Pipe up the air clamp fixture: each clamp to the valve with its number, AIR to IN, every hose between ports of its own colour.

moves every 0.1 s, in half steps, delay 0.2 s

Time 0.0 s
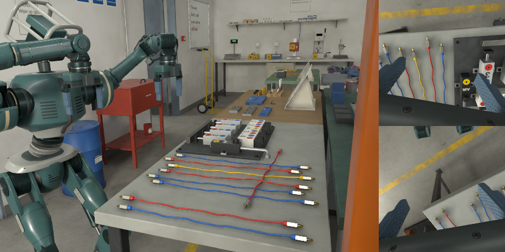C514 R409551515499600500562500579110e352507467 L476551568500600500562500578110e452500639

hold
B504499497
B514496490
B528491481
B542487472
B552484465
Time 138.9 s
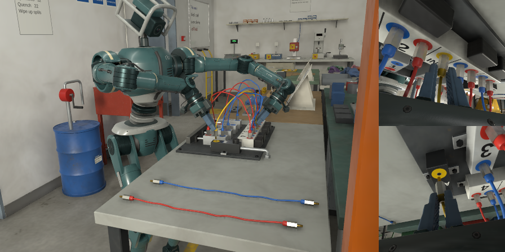C514 R522588575552583479537500593010e441526534 L573592617434574490515500401020e571529683

R500510500
R500514500
R500518500 L500498500
R500520500 L510486503
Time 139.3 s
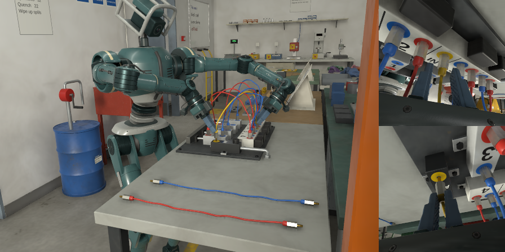C514 R522590575552583479537500593010e442527534 L573591617434575490515500401028e571529683

R500526500 L525468504
R500532500 L541444506
R497536500 L546426505
R497542500 L540434503
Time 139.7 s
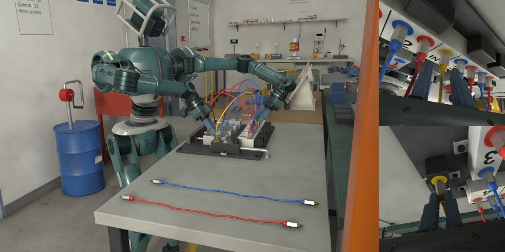C514 R523592575553582479537500593011e442529534 L575588618434575490515500401028e571529683

R497548500 L527454501
R496548502 L514478501500502503500
R497540500
R500518500 L504502498
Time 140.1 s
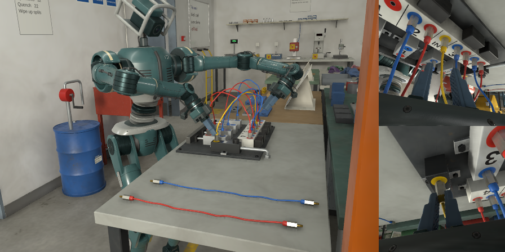C514 R523593575555580477537501593011e442530534 L583574619434575490515500401028e571525681

R500502500 L502502497
R500498500
R502498501
hold
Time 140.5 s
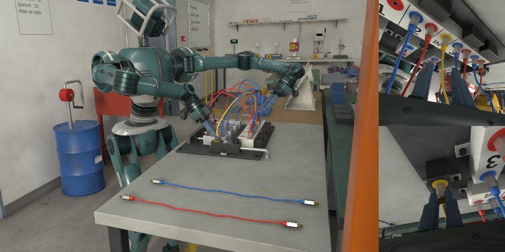C514 R522594575553582479537501593011e442530534 L584574619434574490514500401028e572525680

hold
hold
R502498501501500498511
hold
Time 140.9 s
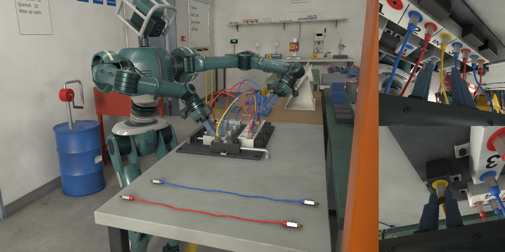C514 R522594575552583479537501593011e442529534 L584573618434574490514500401028e572525680

hold
hold
hold
R500496500
R501492498
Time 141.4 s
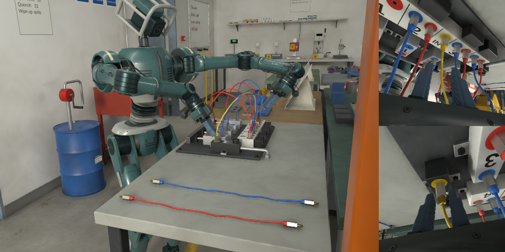C514 R523593575553583479537500593022e442529534 L584574619434574490514500401028e572525680

hold
R501498498502500501500
hold
R500500500500500500478
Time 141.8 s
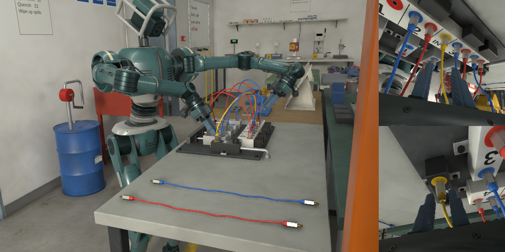C514 R523592575552583480537500593022e442529534 L584574619434574490514500401028e572525680

hold
hold
hold
hold
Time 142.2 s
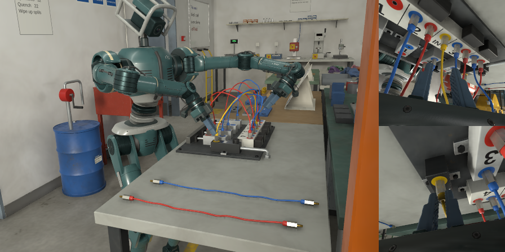C514 R523592575552583480537500593012e442529534 L584574619434574490514500401028e572525680

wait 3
R500508500
R500516500
R500526500
R500532500
R500534500
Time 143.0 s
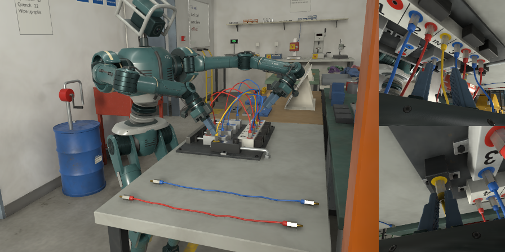C514 R523592575553582479537500593011e442529534 L584573619434574490514500401028e572525680

R500532500
R500520500
R500508500
R500506500
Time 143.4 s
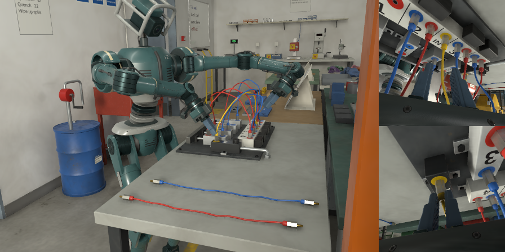C514 R523592575555581478537500593011e441530534 L583573619434574490514500401028e571525680

hold
hold
hold
R499504502500500497500
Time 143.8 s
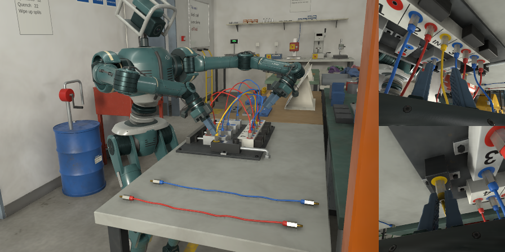C514 R523592575553582479537500593011e442529534 L584574619434574490514500401028e572525680

R497504500500500493500
R497514500
R497524500
R497534500
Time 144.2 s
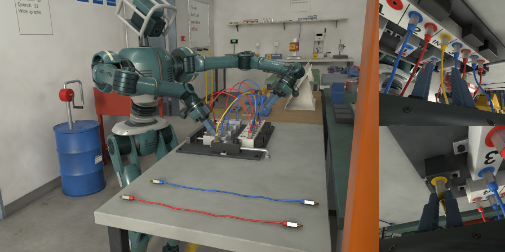C514 R523592575556580479537499593011e441529534 L584574619434574490514500401028e572525680

R497542500
R497544500
R496540499
R496520499
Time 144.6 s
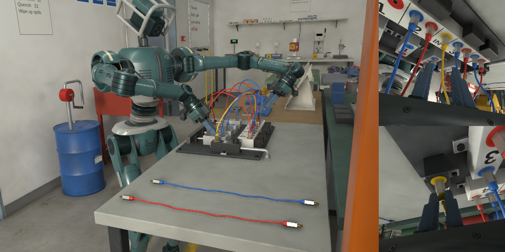C514 R523593575559578478537498593011e440531534 L583573619434574490514500401028e572525680

R497504500
R497500500502500507500
hold
hold
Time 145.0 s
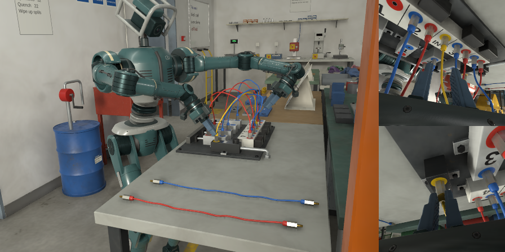C514 R523593575556580479537498593011e440530534 L584574619433574490514500401028e572525680

hold
R497500500500500500517
hold
hold
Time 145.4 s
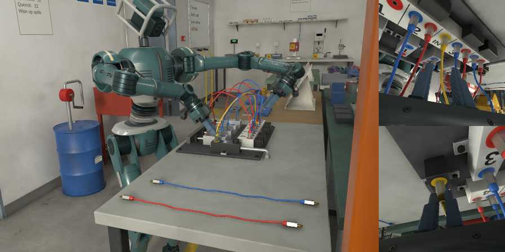C514 R523593575556580479537498593011e440530534 L584574619434574490514500401028e572525680

hold
R500498500 L501502498500500497500
R493486502 L503504487499502492500
R484472505500500503500 L503508470498504483500
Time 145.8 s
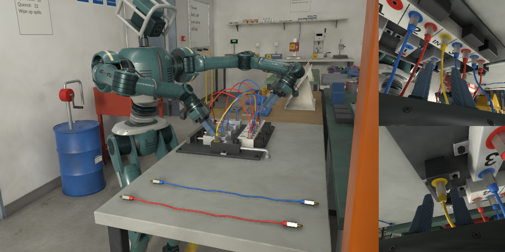C514 R522593575556580479537498593028e440530534 L584574619434574490514500401028e572525680

R470452510505500514500 L505516441497508468500
R460440512511500526500 L508522418495510454500
R463448509517500541500 L510526402494512445500
R471462505520500553500 L512526396495514441500
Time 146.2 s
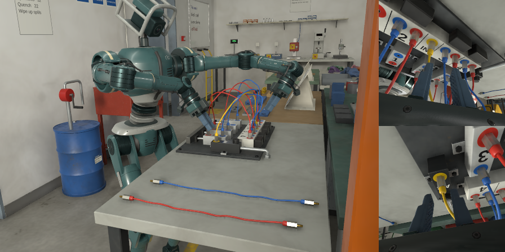C514 R518585576551584481537499593028e439526533 L585576610447585491510496401028e572524677

R473474502522500557500 L514526393493514440500e495476434
R470482503523500555500 L514524390493514440500e491480430
R464490500523500555500 L514520390493514440500e486484426
R461492498522500557500 L512520389492516438500
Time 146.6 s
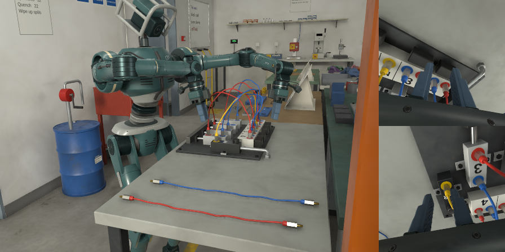C514 R511578577516598494537499593028e441517535 L587582588486599490497490401028e571520665

R458496496522500557500 L514520390493516437500
R456496494523500555500 L513518391495514438500
R455496493522500557500e530514520 L511516390493514440500
R458494493520500556500e535496527 L511516390493514440500
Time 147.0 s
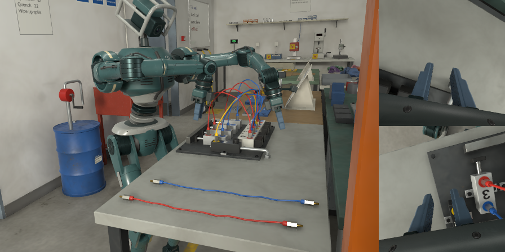C514 R503576576475596511537499593028e447518538 L590586564529594484480490403028e567517648

R462492494518500552500e529484527 L511514397492514441500
R465492493518500546500e528488526 L509510406493512447500
R474494495514500534500e523496520 L505506431496508459500
R485496496509500522500e515500514 L503504457498506473500
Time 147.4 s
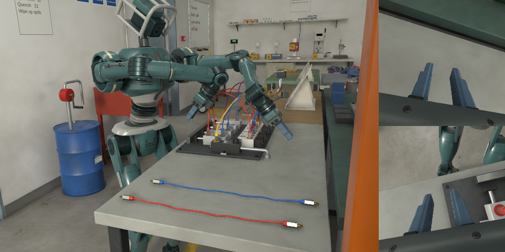C514 R494574575441577524538500593028e454518543 L592588541563573475467496406028e557521627

L505502481
R499500502500500503500 L502502494498500496500
L502500501
hold
